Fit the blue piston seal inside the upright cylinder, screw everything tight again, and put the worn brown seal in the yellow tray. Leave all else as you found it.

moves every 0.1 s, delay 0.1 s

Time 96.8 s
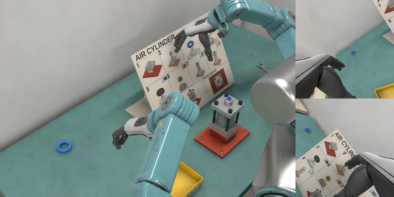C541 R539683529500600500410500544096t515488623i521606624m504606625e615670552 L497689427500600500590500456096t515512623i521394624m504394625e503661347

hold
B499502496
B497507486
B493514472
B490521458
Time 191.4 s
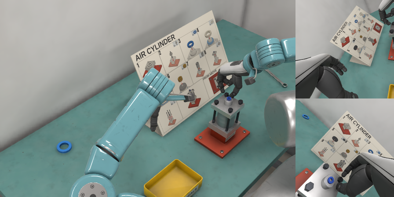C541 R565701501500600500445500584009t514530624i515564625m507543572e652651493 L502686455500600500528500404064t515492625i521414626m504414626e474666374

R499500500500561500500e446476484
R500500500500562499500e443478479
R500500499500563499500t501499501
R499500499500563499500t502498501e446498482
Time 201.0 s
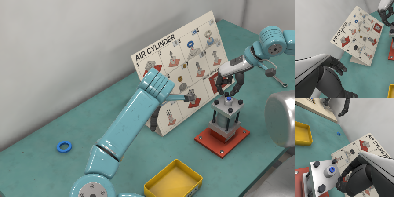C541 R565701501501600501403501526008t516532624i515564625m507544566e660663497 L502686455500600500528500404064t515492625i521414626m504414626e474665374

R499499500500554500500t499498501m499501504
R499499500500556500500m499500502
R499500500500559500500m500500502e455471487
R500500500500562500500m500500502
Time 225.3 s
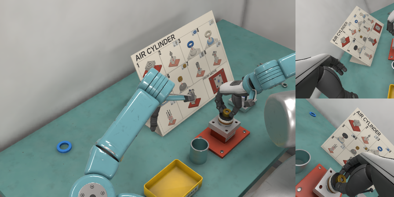C541 R565713491501600500423501563020t517530624i524564625m506565625e652649492 L502686455500600500528500404064t515492625i521414626m504414626e474666374

R500501501499454501500
R500500501499455500500e509531511
R500500502499454500500e499543515
R500500502499452500500e489544515
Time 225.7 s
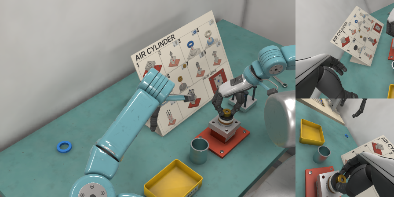C541 R565712491501600501400501492020t516530624i524564625m506565625e661666498 L502686455500600500528500404064t515492625i521414626m504414626e474666374

R501501502499449500500
R500501501499444500500
R500501501499440500500
R499501501499439499500e443509501
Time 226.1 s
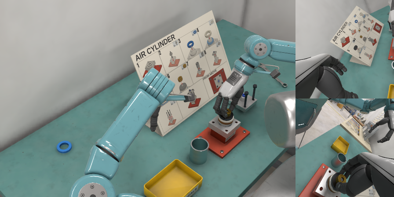C541 R565712491499600501427500431020t516530624i524564625m506565625e652675501 L502686455500600500528500404064t515492625i521414626m504414626e474666374

R499500500499447499500
R500500500499459499500t499511497i499494499
R500500500499473499500t500505499i500498499m500497499e473498494
R500500500500487499500t500499500i500501500m500501500
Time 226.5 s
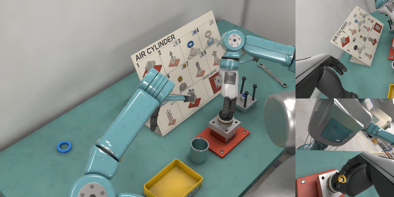C541 R565712492499600500491499400020t516530624i524564625m506565625e630678500 L502686455500600500528500404064t515492625i521414626m504414626e474666374

R500501500501514499500t500499500
R500501500500542499500t500499500i500502500m500502500
R501500501500558500500t500498500i500502500m500502500e557495505
R501500500500562501500t500496500i500504500m500504500
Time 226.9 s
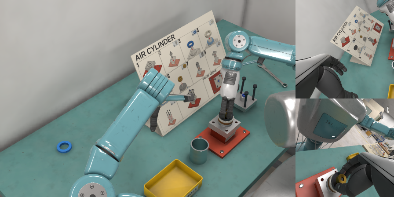C541 R565713492500600501458501409024t516528624i524567625m506567625e636678501 L502686455500600500528500404064t515492625i521414626m504414626e474666374

R500499499499559501500
R500499499499555501500e540479492
R500499499499552501500
R500499499499549501500t500499500
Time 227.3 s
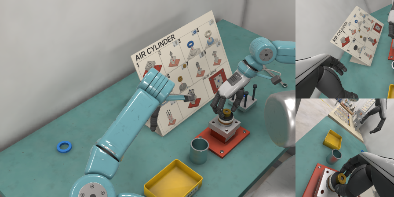C541 R565713492501600501402501478031t515524624i524570625m506571625e659669499 L502686455500600500528500404064t515492625i521414626m504414626e474666374

R500500499500546501500t500499500
R500500500500546501500e498475492
R499499499500547501500t500499500
R499499499500549501500e476469491
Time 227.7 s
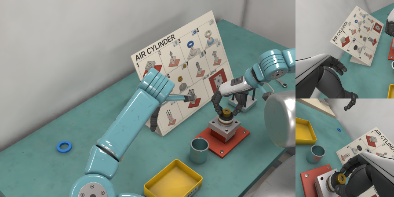C541 R566713491501600500407501536032t515524624i524570625m506571625e661662497 L502686455500600500528500404064t515492625i521414626m504414626e474666374

R499500500500554500500
R500500500500560500500e450470487
R499500500500562500500
R499500500500562500500e441481481
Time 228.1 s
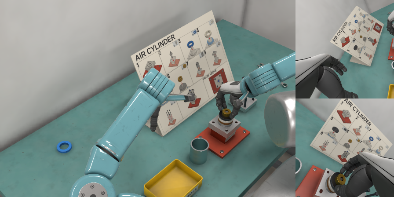C541 R565713491500600500461500592033t515523624i524570625m506571625e646650493 L502686455500600500528500404064t515492625i521414626m504414626e474666374

R499500499500563500500
R500500499500563499500
R500501499500562499500e453506486
R500501499500560499500t500503500i499497500m500497500e461505485
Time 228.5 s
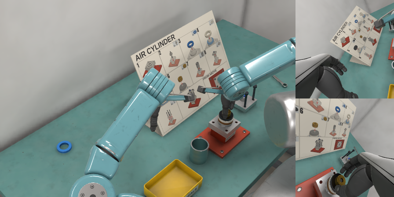C541 R565713492500600500557500582033t515523624i524570625m506571625e619646484 L502686455500600500528500404064t515492625i521414626m504414626e474666374

R499500499500553499500t500504500i499495500m500495500e468500482
R499500499500541500500t500504500i500495500m500495500e477500486
R499499500500523500500t500504500i500495500m500495500
Rt500502500i500500499m500500499
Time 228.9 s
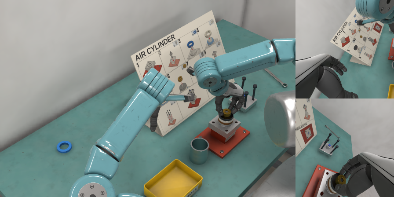C541 R565712491500600500593500536024t515527624i524565625m506565625e610647478 L502686455500600500528500404064t515492625i521414626m504414626e474666374

Rt501507498i499498499m500499499
Rt502513497i499496499m500496498
Rt502514496i499495499m500495498
Rt501514496i499493498m500493498
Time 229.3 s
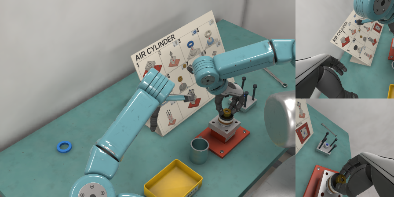C541 R565712491500600500594500535021t515529624i523565625m507565624e609647478 L502686455500600500528500404064t515492625i521414626m504414626e474666374

R501500500500485500500i499492498
R501500500500461500500
R501500500500444500500e530484505
R501500500500439500500
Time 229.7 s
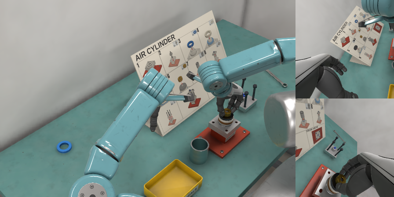C541 R565712491500600500567500574020t515529624i523564625m507563624e616643480 L502686455500600500528500404064t515492625i521414626m504414626e474666374

R500500500500438500500e545491513
R500500501499438500500
R500500500499438500500e556506519
R501501500499438500500
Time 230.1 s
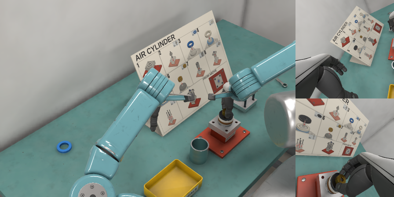C541 R565712491501600500495500600020t515529624i523564625m507563624e630641484 L502686455500600500528500404064t515492625i521414626m504414626e474666374

R501500500500440501500e558521517
R501500501499442501500
R501501501499445500500
R501500501499451500500e530526509
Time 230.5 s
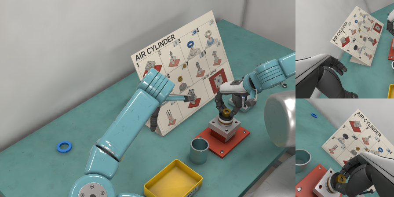C541 R565712491501600500416500554020t516529624i523564625m507563624e657652493 L502686455500600500528500404064t515492625i521414626m504414626e473666374

R501500501499455501500
R500500501499455500500e509533512
R500500501499454500500e498546516
R500501501499452500500
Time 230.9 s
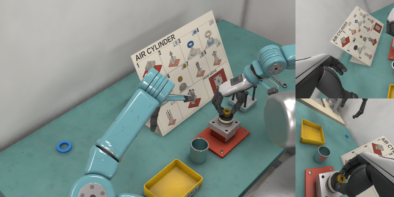C541 R565712491500600501400501491020t516529624i523564625m507564624e661666498 L502686455500600500528500404064t515492625i521414626m504414626e474666374

R501501501499448500500
R500501501500443500500t499513497
R500501501500440499500
R500501500500440500500
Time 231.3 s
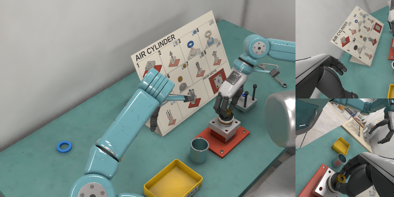C541 R565712491500600500437500422020t515530624i523565625m507564625e646676502 L502686455500600500528500404064t515492625i521414626m504414626e474666374

R500501500500448500500e450502497
R500501500500460499500t500510497i500493498m499495498
R500500500501474499500t500504499i500498499m500498499
Rt501500500i500501500m500501500
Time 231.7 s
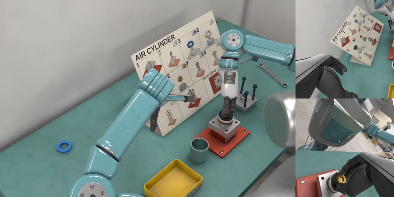C541 R565712491500600499492499400020t514529624i524564625m506564625e630677500 L502686455500600500528500404064t515492625i521414626m504414626e474666374

R501501501501517500500t500499500i499502500
R501501501501544499500t500499500i500502500m500502500e543498506
R501500500500559500500t500498500i500503500m500502500
R501499500500562500500t500496500i500504500m500504500e557490500
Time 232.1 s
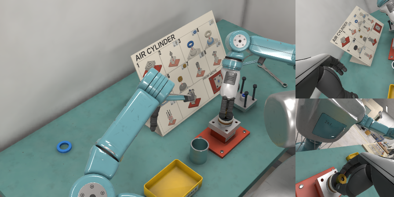C541 R565712491501600501447501415025t514527624i524568625m507568625e643677502 L502686455500600500528500404064t515492625i521414626m504414626e474666374

R500500500500559501500
R500499500500555501500i500501500e539479492
R500499499500552502500t501498500e530472489
R500499499500549502500
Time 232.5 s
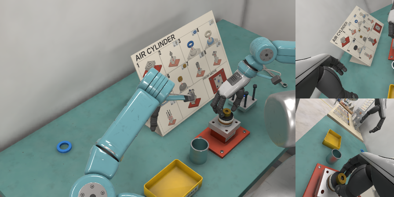C541 R566712492501600501402502480032t515524624i524570625m506571625e659668499 L502686455500600500528500404064t515492625i521414626m504414626e474665374

R499499499499547502500i500501500
R499500499499546501500
R499500499500547500500e485472492
R499499499500549500500e474468490
